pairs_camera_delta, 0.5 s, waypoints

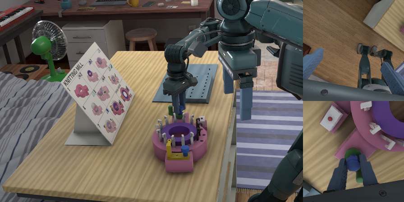R 101 26 1487, 9 88 46, -66 40 -64, 24. L 178 -2 863, 10 88 46, -11 -45 89, 110. Base. Camera 800, -10 -88 -46

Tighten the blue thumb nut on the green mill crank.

R: position x=+1 y=+0 z=-1 rotation rx=+2.5 ry=+22.9 rz=+12.0 grip=-7 | L: position x=+0 y=+0 z=+0 | base forward=+0 left=+0 turn_left=+0.0
